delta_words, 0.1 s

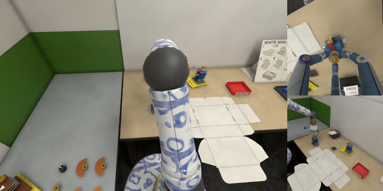R 86 563 525, 0 100 0, -66 0 75, 34, tips 0 -25 146, 22 13 147, -21 12 147. Base. Head -15 47. Camera 691, 0 73 68, 100 0 0

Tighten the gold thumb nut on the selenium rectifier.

R right 0 ccw 27 open 1t500500500i500500500m500500500
